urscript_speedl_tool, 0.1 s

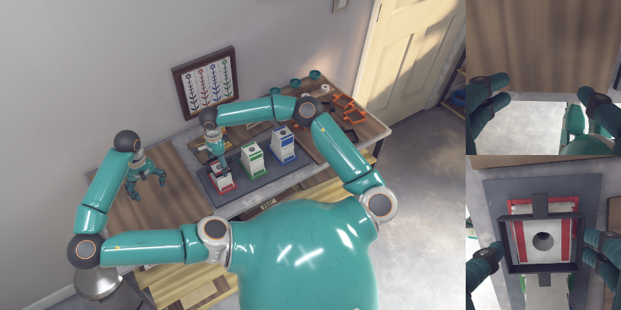R -131 995 786, 1 100 0, -46 1 89, 76, tips 0 -48 145, 12 46 146, -12 46 146. L -353 936 647, 0 100 0, 89 0 46, 70, tips 0 45 145, 12 -43 147, -12 -43 147. Base. Camera 1117, -6 77 64, 100 8 0

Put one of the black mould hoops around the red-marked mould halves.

speedl(in_tool([0.002, 0.002, 0.029, 0.00, 0.00, 0.00]), a=5) # right
rq_move(131) # right
set_thumb([0.000, 0.000, 0.000]) # right
set_index([0.000, 0.000, 0.000]) # right
set_middle([0.000, 0.000, 0.000]) # right
speedl(in_tool([0.000, 0.000, 0.000, 0.00, 0.00, 0.00]), a=5) # left
rq_move(112) # left
set_thumb([0.000, 0.000, 0.000]) # left
set_index([0.000, 0.000, 0.000]) # left
set_middle([0.000, 0.000, 0.000]) # left
set_base([0.000, 0.000, 0.00])
